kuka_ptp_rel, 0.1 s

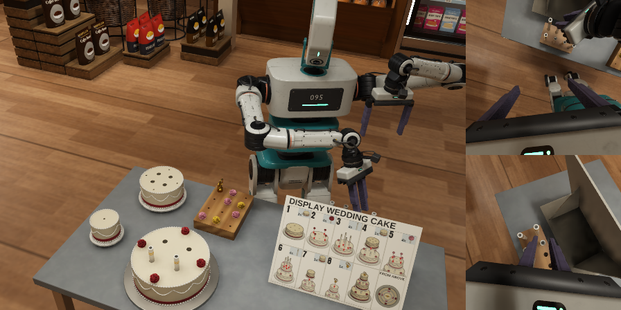R joints 88 6 -88 91 69 -77 54, 499 98 981, 35 22 -91, 53 -85 0, 30. L joints 127 54 -87 122 128 -105 74, 300 208 1167, 0 0 -100, 0 -100 0, 128. Torso joints 388. Base. Camera 1524 -502 1979, -80 12 -59, 11 99 4

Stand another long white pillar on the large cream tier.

R: PTP_REL {A1 -0.23, A2 0.11, A3 -0.39, A4 0.23, A5 -0.65, A6 0.40, A7 -0.30}
